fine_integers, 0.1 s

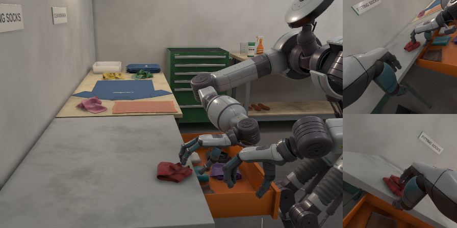R 668 220 834, 55 -1 -83, 83 0 55, 65, tips 21 15 153, 30 100 155, 6 101 154. L 568 507 902, 17 -12 -98, -80 57 -20, 64, tips 21 -16 153, 30 -100 155, 6 -100 155. Base. Camera 906 1321 1394, -13 -94 -30, -99 13 1
66844,22018,83356,18903,18821,5618,6454,2123,1547,15296,3011,10014,15460,588,10069,15444,56798,50691,90181,-13954,26965,-2793,6357,2100,-1590,15318,2986,-9986,15458,553,-9989,15481,0,0,0

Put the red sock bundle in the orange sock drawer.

67325,22009,83568,19164,19048,5285,6713,2122,1382,15347,2999,10288,15465,600,10208,15446,56801,50717,90209,-13955,26964,-2791,6386,2112,-1572,15318,2983,-9979,15457,556,-9993,15477,17,1,2
